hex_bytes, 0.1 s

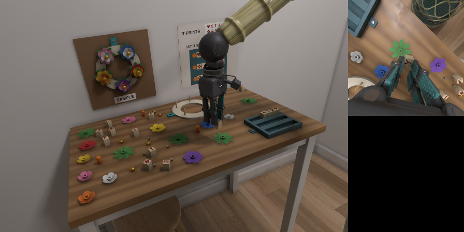R 102 360 658, -1 100 0, -71 -1 -71, 19. Base. Camera 1235, -4 46 89, 100 9 0

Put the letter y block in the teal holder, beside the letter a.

8986DD7FE8017FC628E69800800800
